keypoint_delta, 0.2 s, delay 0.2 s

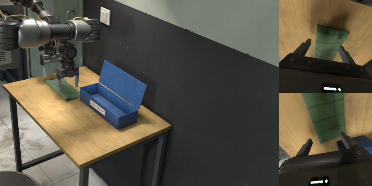R -304 870 1607, 0 100 0, 78 0 63, 92. L -421 869 1752, 9 99 -10, 78 0 63, 92. Base. Camera 934, 5 48 88, 99 -10 0

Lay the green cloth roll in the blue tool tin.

R499514498500501503500499503 L498515499500499500500499500 B500500500
